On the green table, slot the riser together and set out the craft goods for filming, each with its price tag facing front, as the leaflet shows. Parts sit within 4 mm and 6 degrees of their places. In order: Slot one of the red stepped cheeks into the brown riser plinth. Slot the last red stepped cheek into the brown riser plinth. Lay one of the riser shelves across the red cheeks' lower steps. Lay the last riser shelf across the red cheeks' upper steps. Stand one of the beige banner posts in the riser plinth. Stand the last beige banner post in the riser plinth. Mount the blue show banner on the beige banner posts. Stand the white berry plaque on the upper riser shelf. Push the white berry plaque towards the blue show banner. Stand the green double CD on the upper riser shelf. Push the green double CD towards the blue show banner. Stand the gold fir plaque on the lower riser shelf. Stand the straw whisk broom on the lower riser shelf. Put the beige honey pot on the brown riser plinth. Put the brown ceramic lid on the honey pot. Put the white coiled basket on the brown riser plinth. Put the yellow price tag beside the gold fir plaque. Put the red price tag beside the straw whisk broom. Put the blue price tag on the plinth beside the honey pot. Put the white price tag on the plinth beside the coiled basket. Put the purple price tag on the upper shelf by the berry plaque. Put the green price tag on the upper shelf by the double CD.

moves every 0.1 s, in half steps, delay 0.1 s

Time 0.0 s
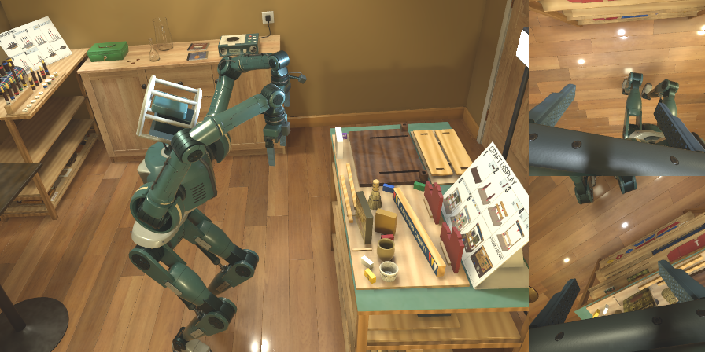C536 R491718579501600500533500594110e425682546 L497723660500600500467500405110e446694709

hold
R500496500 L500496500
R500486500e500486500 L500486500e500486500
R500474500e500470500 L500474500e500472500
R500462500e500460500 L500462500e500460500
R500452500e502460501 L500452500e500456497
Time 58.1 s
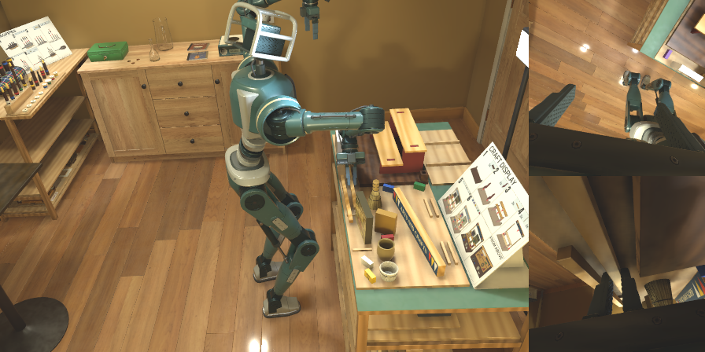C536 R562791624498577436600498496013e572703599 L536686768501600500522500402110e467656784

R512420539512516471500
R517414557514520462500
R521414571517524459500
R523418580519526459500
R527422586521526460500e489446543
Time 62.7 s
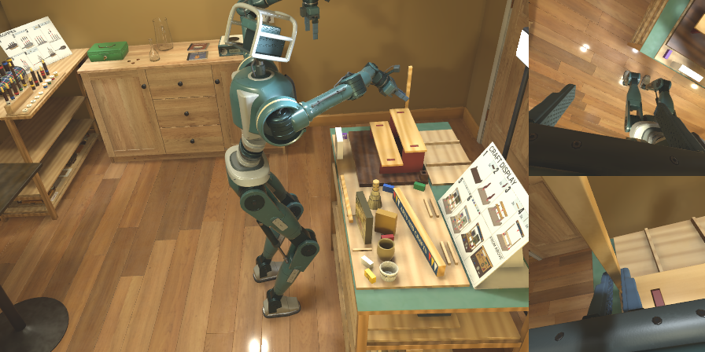C536 R635749718577564498497501400013e564697651 L536686768501600500522500402110e467657784

R500512500
R500512500
R500512500
R500512500
R500512500
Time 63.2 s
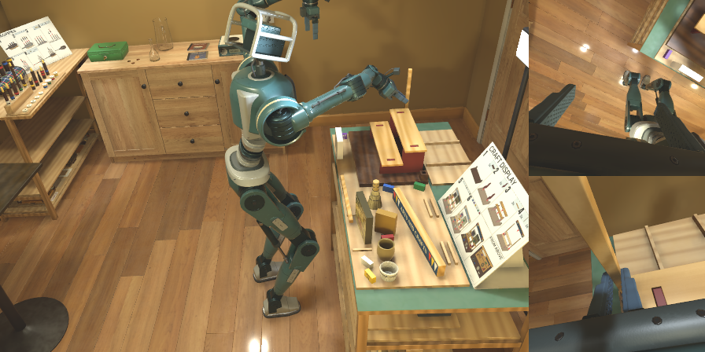C536 R635752718577564498497501400013e564699652 L536686768501600500522500402110e467657784

R500510500
R499510502
R499508502
R500506500
hold
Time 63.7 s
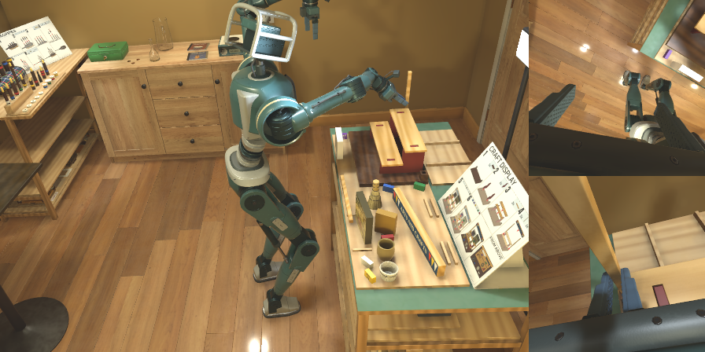C536 R635755718577564498496501400013e564700652 L536686768501600500522500402110e467657784

hold
R500500500
hold
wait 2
R500500500500500500511
hold
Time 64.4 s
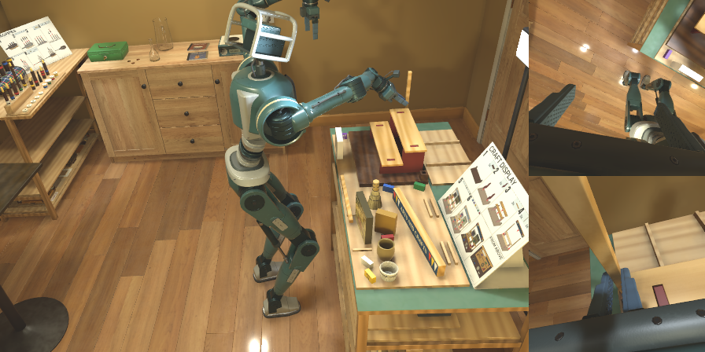C536 R635755718577564498497501400013e564700652 L536686768501600500522500402110e467657784

hold
hold
hold
hold
hold
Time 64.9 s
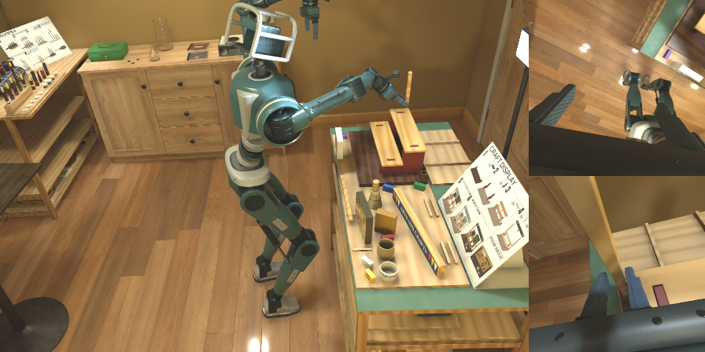C536 R635755718577564498497501400024e564700652 L536686768501600500522500402110e467657784

hold
hold
hold
hold
hold
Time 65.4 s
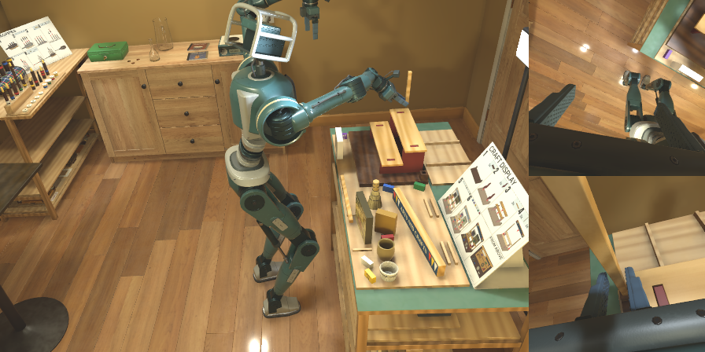C536 R635755718577564498497501400024e564700652 L536686768501600500522500402110e467657784

hold
hold
hold
hold
hold
R497498500
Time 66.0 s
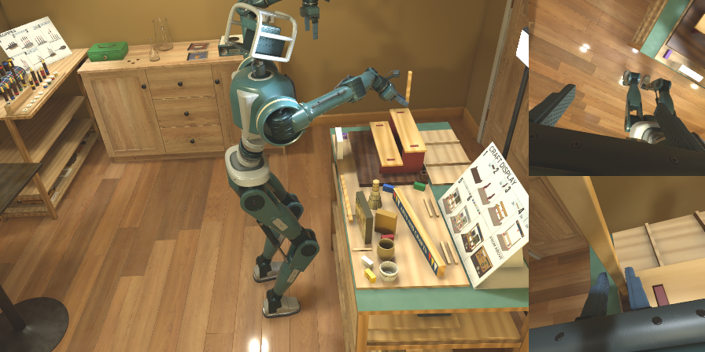C536 R635755718577564498497501400024e564700652 L536686768501600500522500402110e467657784

R482488500
R465476501499500502500
R456470496495498503500
R451472490486494507500
R437478469476490513500
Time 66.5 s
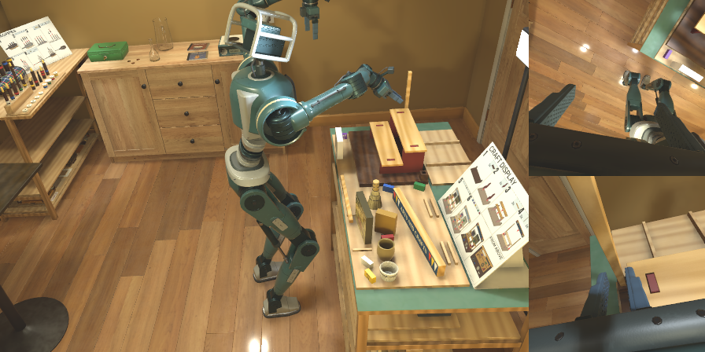C536 R627750718576565497498498400024e565695650 L536686768501600500522500402110e467657784

R418482448466484521500
R411490429459480526500
R411498419457478529506
R417506413456478530500
R421512411457476532500
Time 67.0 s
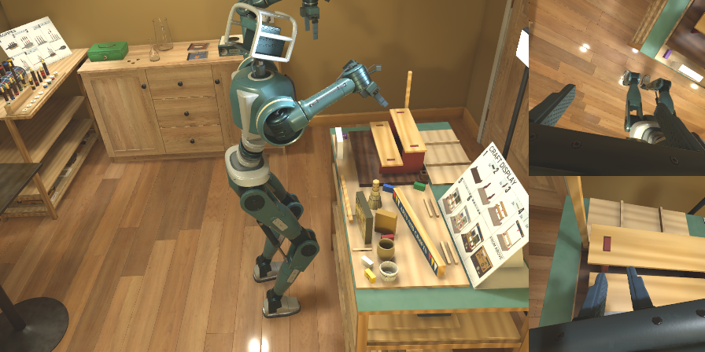C536 R606747701563576485519467408030e565683638 L536686768501600500522500402110e467657784

R425516409460476534500
R426520408462476536500e502482449
R429522405462474536500
R430526403463474537500
R433528403466474540500
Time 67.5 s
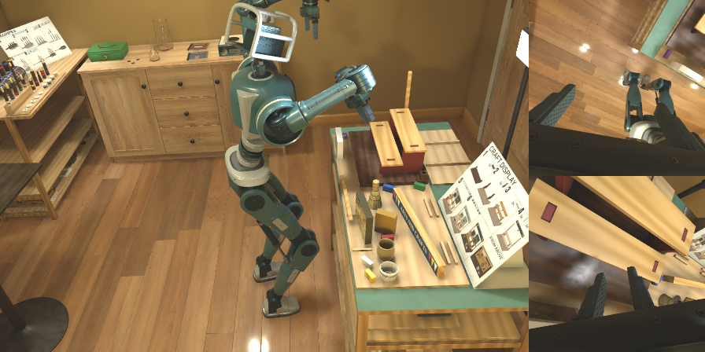C536 R586751676545584469552447432030e566678624 L536686768501600500522500402110e467657784

R434532402468472541500
R437534401471472541500
R440536401471474541500
R440538401472474542500
R441542400474474543500
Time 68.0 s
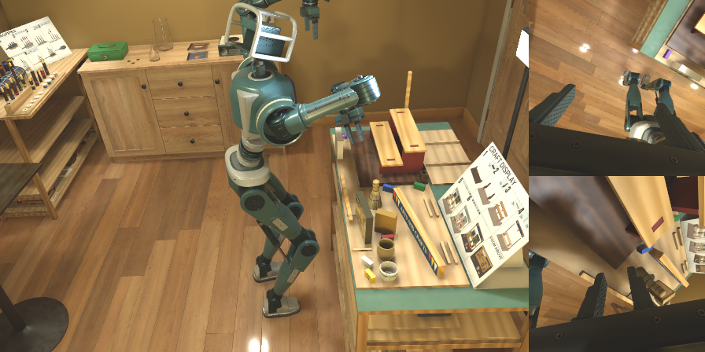C536 R570760650524585453583457464030e568680609 L536686768501600500522500402110e467657784

R445544401476474543500e500526448
R448548403478476544500e500530448
R453550407482478543500e498534451
R461550417484480537500
R474542435489486528500
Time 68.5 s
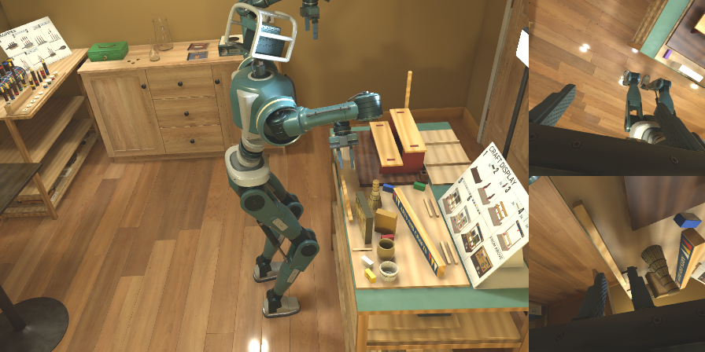C536 R556773623504580440599488492030e568689595 L536686768501600500522500402110e467657784

R485534456493492518500
R494520479498496509500
hold
R500500500500500500500
hold
R500502497
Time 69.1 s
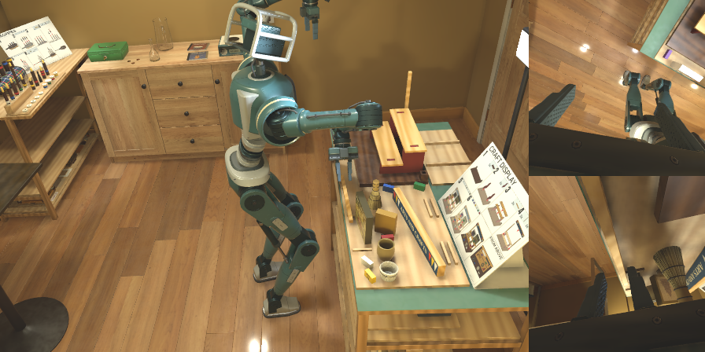C536 R553779615499577436600500498030e567694589 L536686768501600500522500402110e467657784

R502518486
R502534470498500499500e496528473
R501540464e493544462
R500540466e488550458
R499534473e487544463
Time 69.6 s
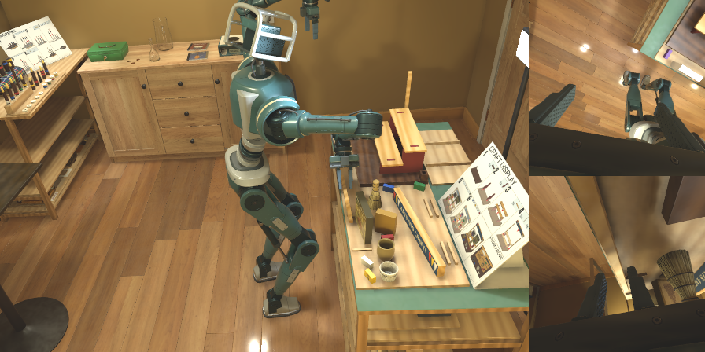C536 R554786609499577436600499498030e567700585 L536686768501600500522500402110e467657784

R498526477e488532471
R500520484e493514481
R500516487e497506492
R501508493
hold
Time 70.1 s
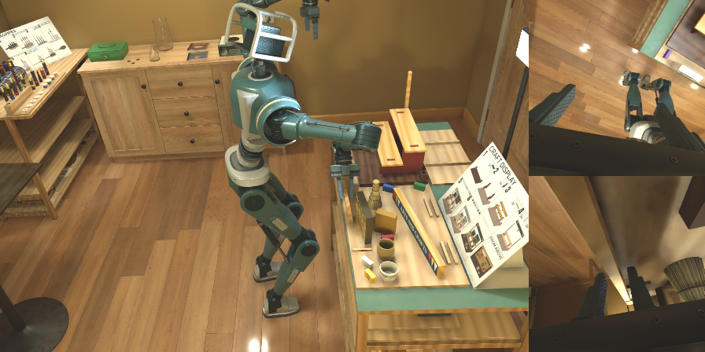C536 R554792604499577436600499498030e564707578 L536686768501600500522500402110e467657784

hold
R500500500500500500478
hold
hold
hold
hold
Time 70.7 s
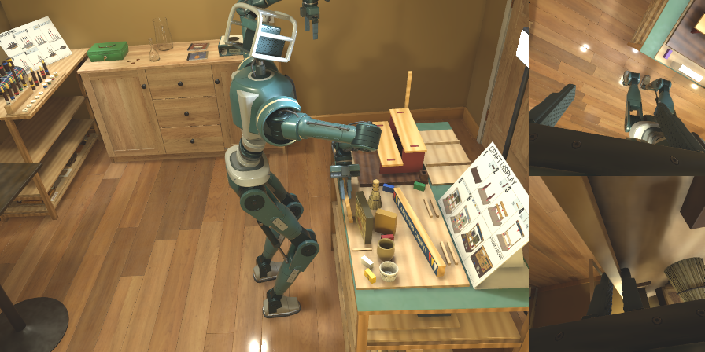C536 R554792604499577436600499498013e564707578 L536686768501600500522500402110e467657784

hold
R498484506503500500500
R494466513506500500500
R490450533511500499500
R487440555516500500500
R490432567521500500500
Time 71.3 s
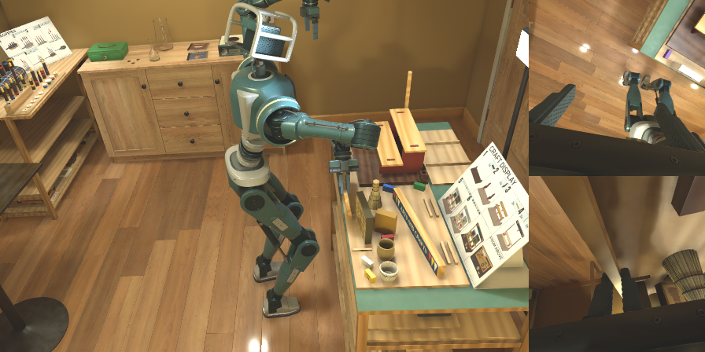C536 R553786607500580440600499498013e563703577 L536686768501600500522500402110e467657784

R498428570524500500500
R512426563527500499500
R527426555530500499500
R539430544533502499500e466468463
R547434535535502499500e460476455
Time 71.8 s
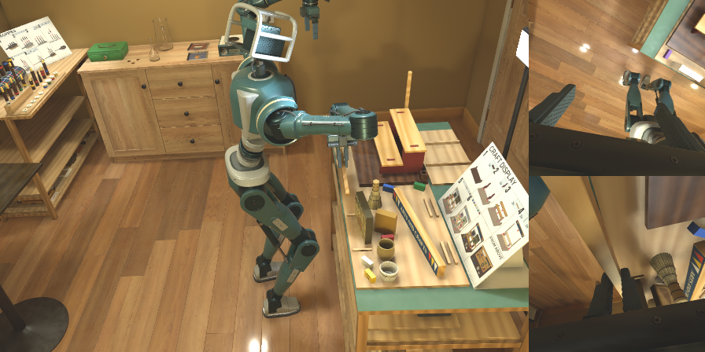C536 R554766625500592460600499498013e560693575 L536686768501600500522500402110e467657784

R554438526535500499500
R561442518535500499500
R567448510533500499500
R573452504534500497500
R577456500534500497500
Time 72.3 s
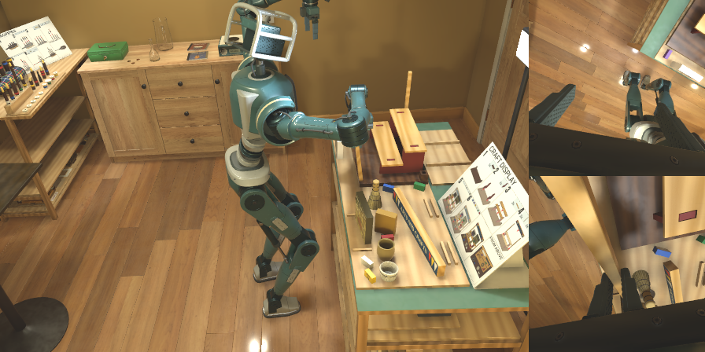C536 R569749631501600491600499497013e550691563 L536686768501600500522500402110e467657784

R578460495535500499500
R580466492533500499500
R583468489533500499500
R584472488534500497500e494506495
R584478485534500497500
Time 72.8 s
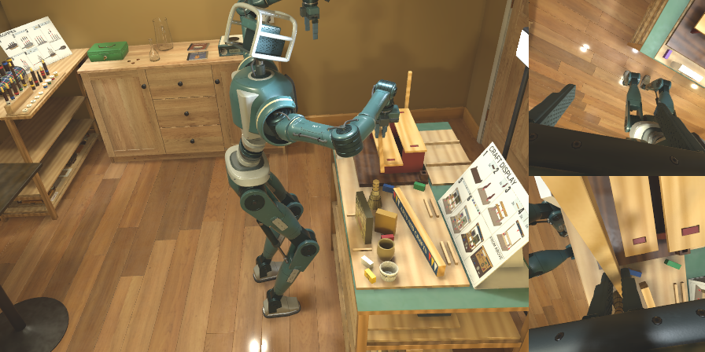C536 R590739630501597523600499497013e545696557 L536686768501600500522500402110e467657784

R584482485534502497500
R585486483533502499500
R585494483533500499500
R584500485534500497500
R581510488535500499500
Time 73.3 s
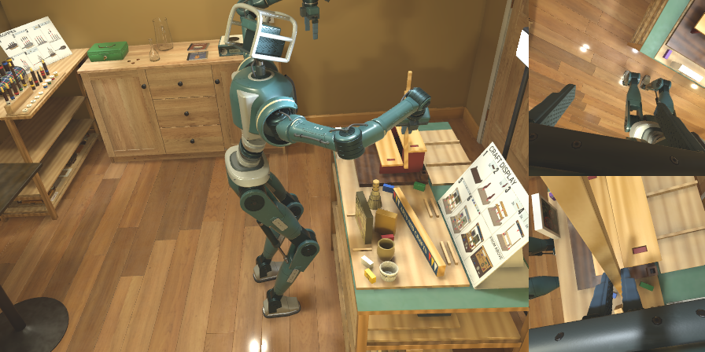C536 R613734626502585552600500496013e548699559 L536686768501600500522500402110e467657784

R576520491535500499500
R564532499531502498500
R547538506527502496500
R526536506520502498500
R509530505510500501500
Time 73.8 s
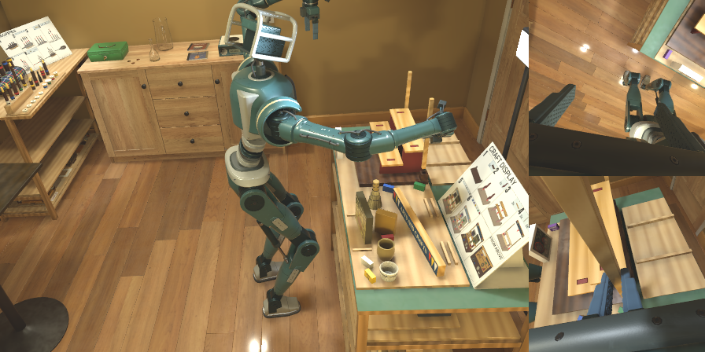C536 R632741625503566575600500496013e556707566 L536686768501600500522500402110e467657784

R502518501503500500500
hold
hold
hold
R499504502
R499508502
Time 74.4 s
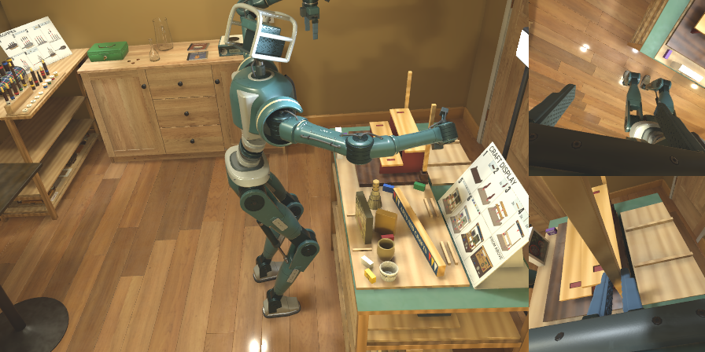C536 R633745625503562578600500496013e557710567 L536686768501600500522500402110e467657784

R500510500
R500508500
R500506500
R500506500
R500506500
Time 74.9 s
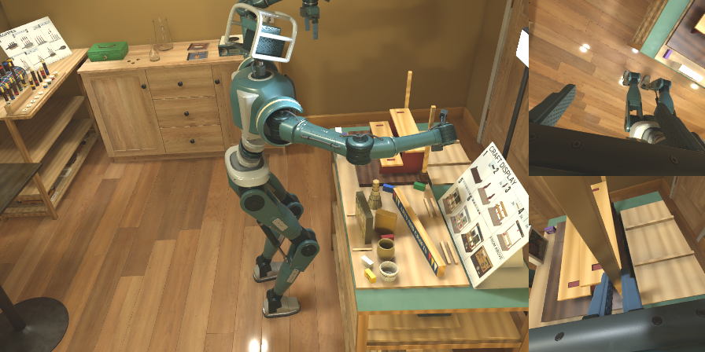C536 R633747626503562578600500496013e557711567 L536686768501600500522500402110e467657784

R500508500
R500508500
R500510500
R500512500
R498512499
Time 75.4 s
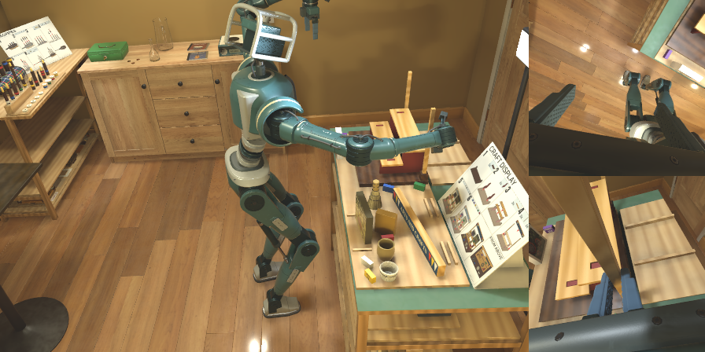C536 R633749626503562578600500496013e557712567 L536686768501600500522500402110e467657784

R498512499
R500512500
R500512500
R500510500
R500512500
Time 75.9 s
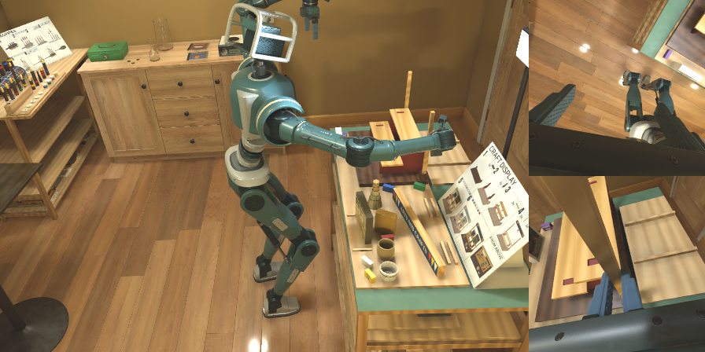C536 R633752626504562578600500496013e557713567 L536686768501600500522500402110e467657784

R500512500
R500510500
R500508500
R500506500
hold
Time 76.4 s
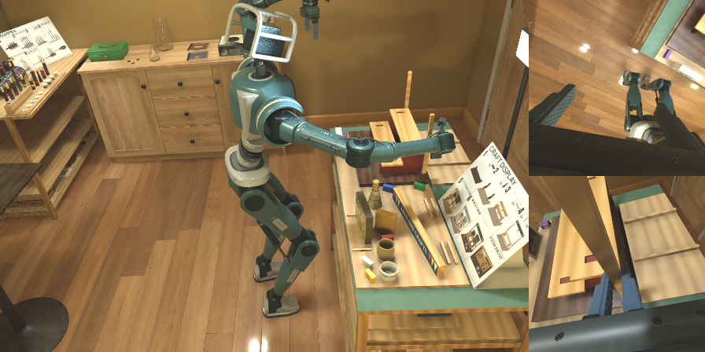C536 R633755626504562578600500496013e557714567 L536686768501600500522500402110e467657784

hold
R500500500
hold
hold
hold
R500500500500500500511
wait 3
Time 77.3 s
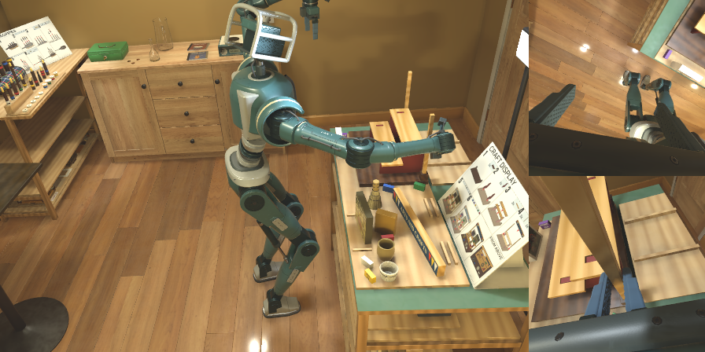C536 R633755626503562578600500496022e557714567 L536686768501600500522500402110e467657784

hold
hold
hold
hold
R500486479
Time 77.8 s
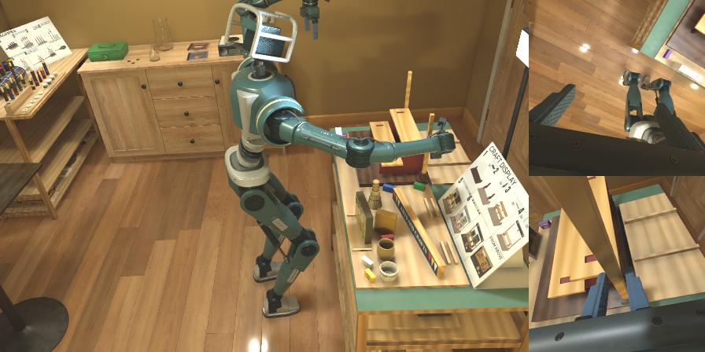C536 R633755626503562578600500496024e557714567 L536686768501600500522500402110e467657784

R496470455
R494458430
R489456414497500500500
R482466401493498499500
R475480394490496499516
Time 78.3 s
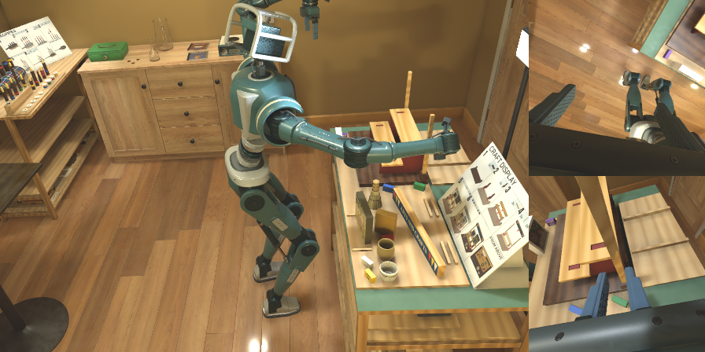C536 R632747612504563578600500496024e554712564 L536686768501600500522500402110e467657784

R470490390487494500500
R466496389484494500500
R463502389484494500500
R462508394484492500500
R461516395484492500500
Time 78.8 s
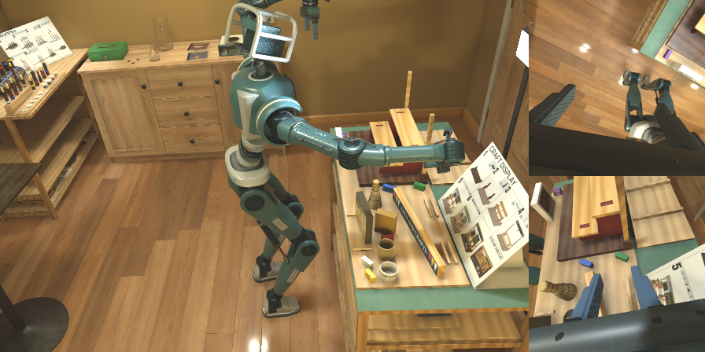C536 R624744582501572570600498500040e549709559 L536686768501600500522500402110e467657784

R461524395482492500500
R458540401482492500500
R459556410482492500500
R462572428483492501500
R468580449486494501500
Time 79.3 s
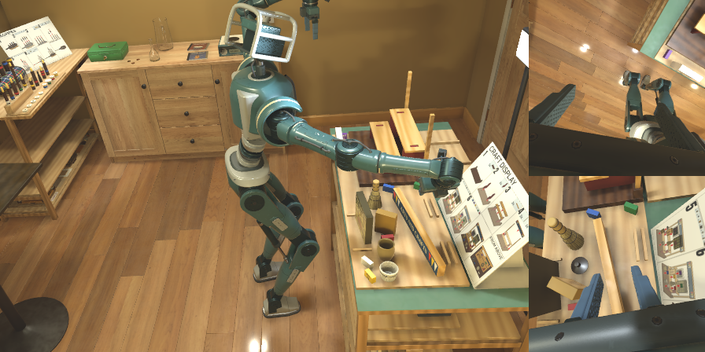C536 R613753555497582557600498508040e547709557 L536686768501600500522500402110e467657784

R478572473489496501500
R488556492
R496530502497498500500e495502496
hold
hold
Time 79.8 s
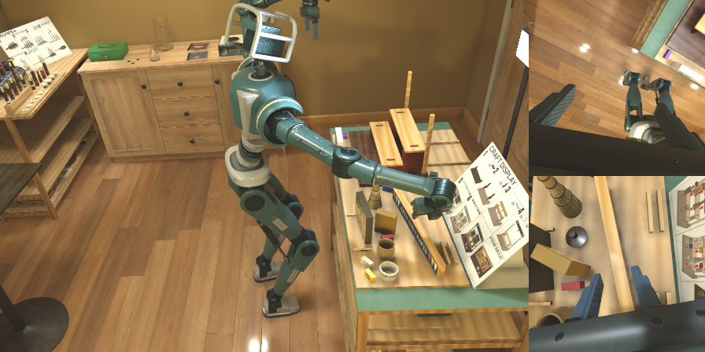C536 R608769548494586550599500512040e544714555 L536686768501600500522500402110e467657784

hold
R499526517
R497554534
R495568540
R496568539498500499500
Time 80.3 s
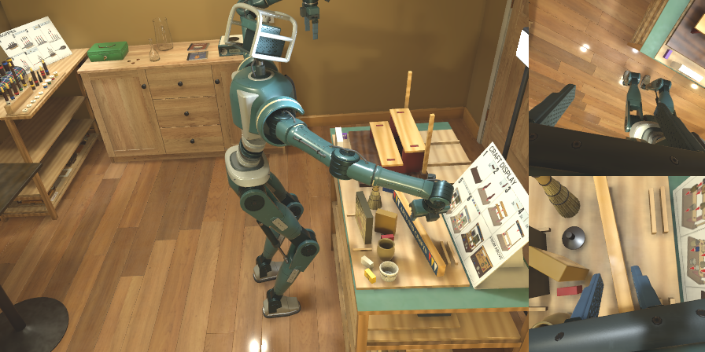C536 R607775551494586550599500512040e542715553 L536686768501600500522500402110e467657784

R495556533
R496544526
R499530517
R500522513
R499512507
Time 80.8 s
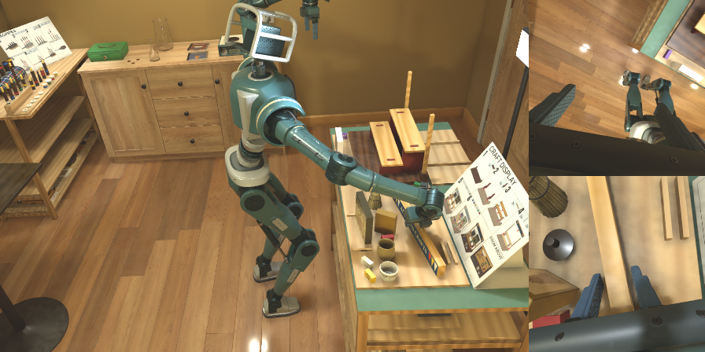C536 R606789559494587549599500512040e540719552 L536686768501600500522500402110e467657784

hold
hold
R500500500500500500476
hold
hold
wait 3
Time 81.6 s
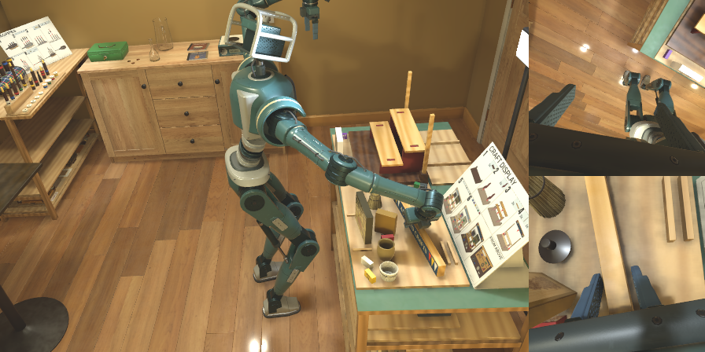C536 R606790560495587549599499512037e540719552 L536686768501600500522500402110e467657784

hold
hold
hold
hold
R500474503500500500490
R501446511
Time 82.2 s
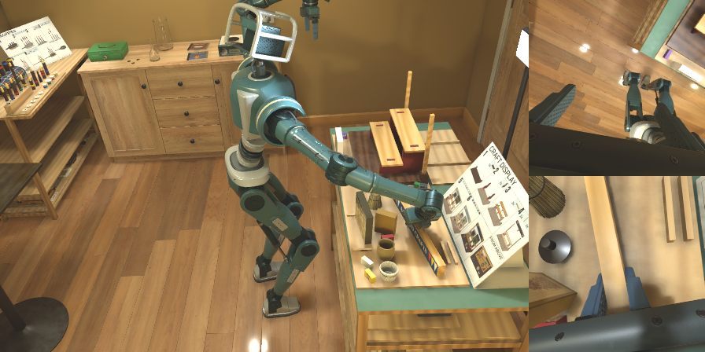C536 R606790560494587549599500512024e540719552 L536686768501600500522500402110e467657784

R504424532
R507412553
R509410566
R510412572
R512416576
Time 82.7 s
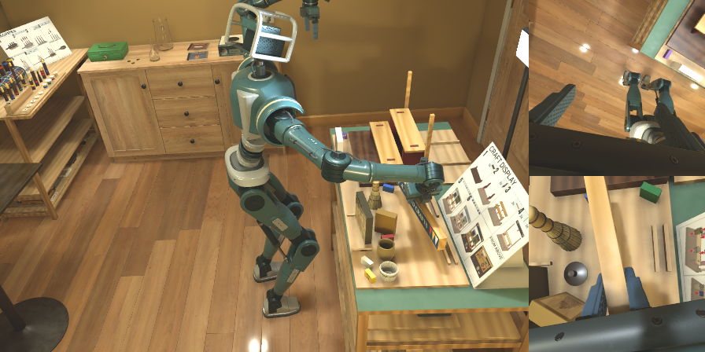C536 R608769572495587549599499512024e535713549 L536686768501600500522500402110e467657784

R513418577e513476509 Le498500499
R513420577
R513420577
R515422578
R516420580
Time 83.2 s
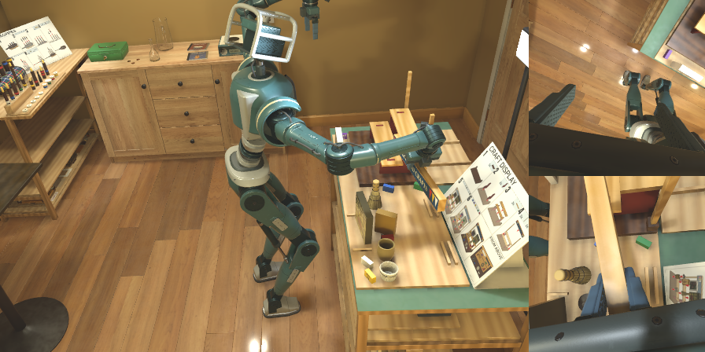C536 R611747593495587549599500512024e539708551 L536686768501600500522500402110e467657783

R516422582
R518424581
R520424581500502500500e543466542
R522426582e539458547
R521428583500502500500
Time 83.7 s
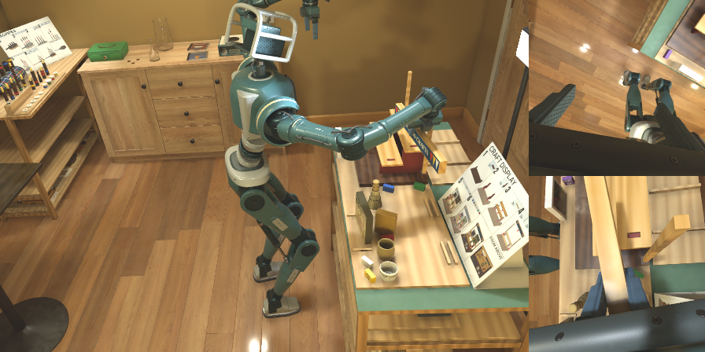C536 R616726615495587550599500511024e549700560 L536686768501600500522500402110e467657783

R522430585500504500500
R524432589500506500500
R525436590500506500500
R529442593501506498500
R530448594501508498500
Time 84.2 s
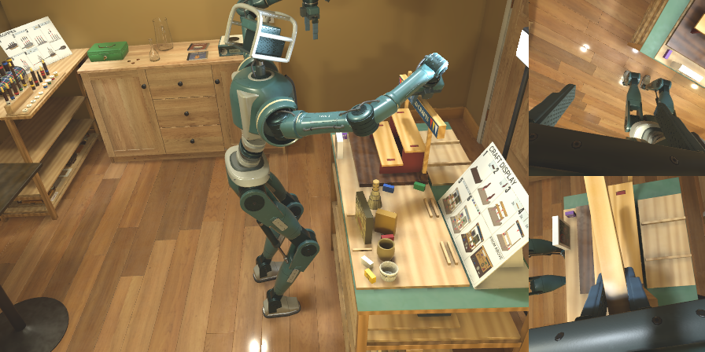C536 R622708639496587550600501507024e560690577 L536686768501600500522500402110e467657783

R532460598498508499500
R534472602498510499500
R535492604500510500500
R536512599500508500500
R532530583498506499500
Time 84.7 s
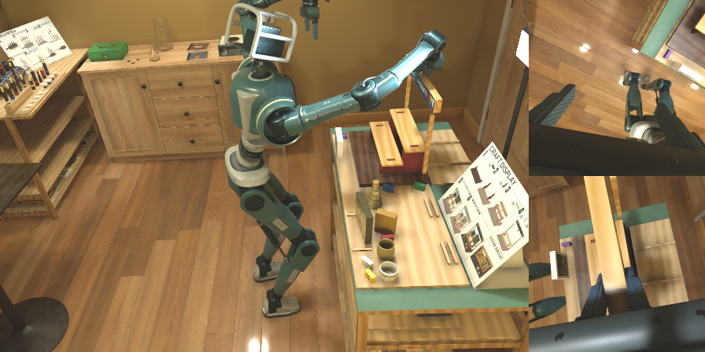C536 R630701667500587550600501499024e568683604 L536686768501600500522500402110e467657783

R525540563500504497500
R514540536
R505534515500502500500
R502518504
R500506500
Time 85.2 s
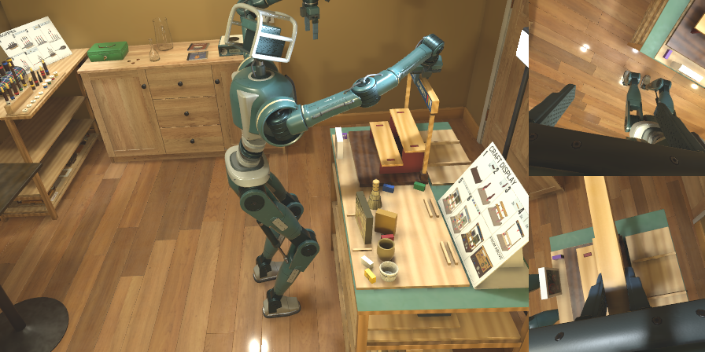C536 R634711679502587549600500495024e570686618 L536686768501600500522500402110e467657783

hold
hold
hold
R500502500500498500500
R500506500
R499510502
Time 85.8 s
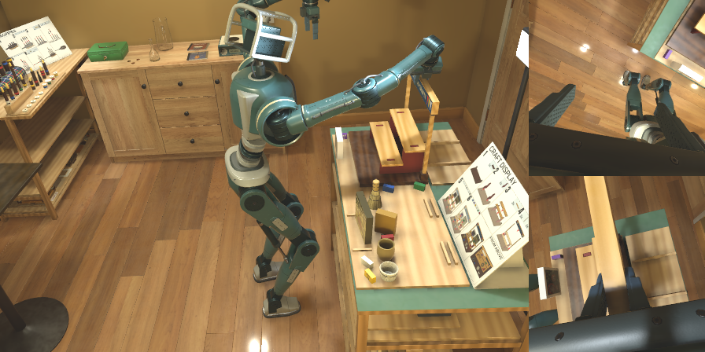C536 R634712679502587549600500496024e570687617 L536686768501600500522500402110e467657783

R500510500
R500510500
R500510500
R500510500
R500510500
